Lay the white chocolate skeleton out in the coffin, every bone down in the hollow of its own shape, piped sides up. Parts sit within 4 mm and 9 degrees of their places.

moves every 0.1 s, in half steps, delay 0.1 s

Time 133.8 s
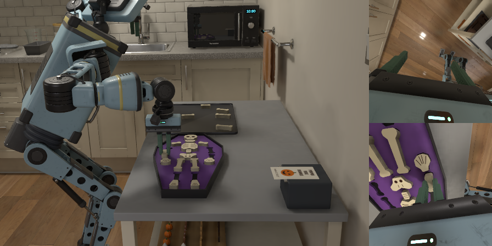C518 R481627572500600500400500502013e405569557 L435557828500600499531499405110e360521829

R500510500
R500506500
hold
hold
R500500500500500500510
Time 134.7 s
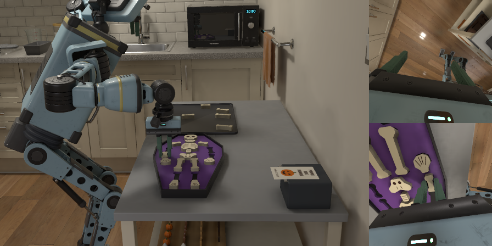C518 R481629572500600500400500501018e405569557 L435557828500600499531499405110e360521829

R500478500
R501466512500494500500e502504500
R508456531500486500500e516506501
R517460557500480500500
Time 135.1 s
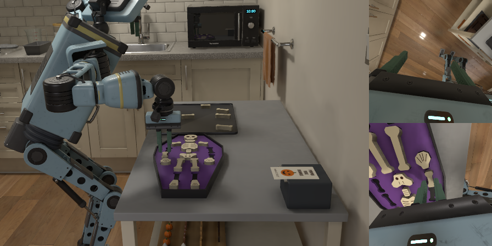C518 R482622575500600500400500497018e406570557 L435557827500600499531499405110e360522829

R525474584500476500500
R528488602500472500500
R530496608500472500500
R530500608500472500500
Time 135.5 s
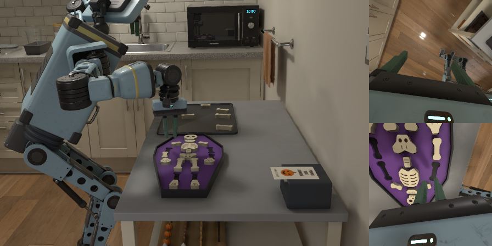C518 R487618595500600499403500477018e420567557 L435557828500600499531499405110e360522829

R530500608500470500500
R530500608502470500500
R530500610502472500500
R532500608502472500500
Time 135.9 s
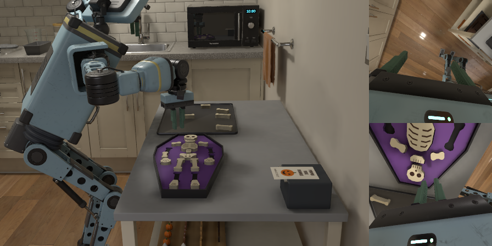C518 R493618615500600499409500459018e436566559 L435557827500600500531499405110e360522829

R532500608500472500500e611490547
R530500608500472500500e607486554
R530500608500472500500e602484564
R530500608502472500500e594486570
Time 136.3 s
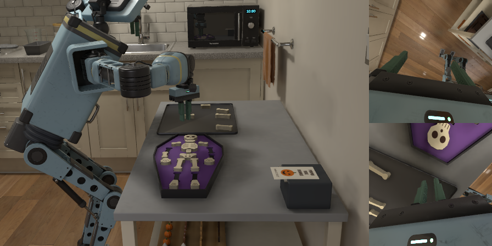C518 R500618642500600499421499439018e466563573 L435557828500600500531499405110e360522829

R530498608502470498500
R530500608500470498500
R530500608500472500500
R530500608502472500500
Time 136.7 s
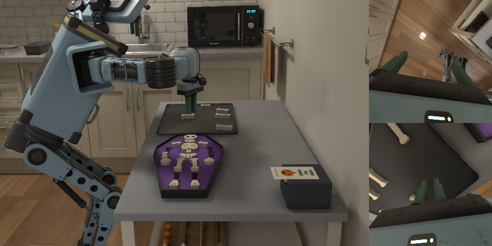C518 R505618662500600499434499425018e480561586 L435557827500600500531500405110e360522829

R530500608502472500500
R530500608502472500500e550492603
R530500608500470498500
R530500608500470498500
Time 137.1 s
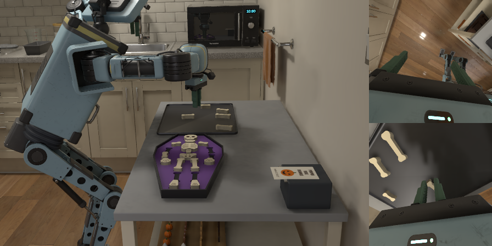C518 R512618689500600499454499411018e495560613 L435557827500600500531500405110e360521829

R530500608502472500500
R532500606502472500500
R530502604500472498500
R527506594500472498500
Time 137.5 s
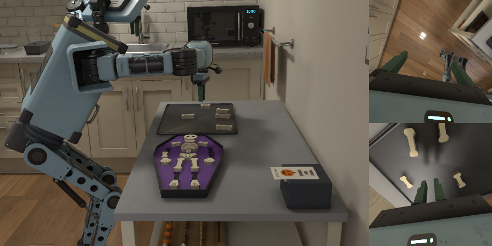C518 R518618709499600500472500404018e499561631 L435557827500600500531500405110e360522829

R524514577502472498500
R519522555502474498500
R510526531500478498500
R505520512500486500500
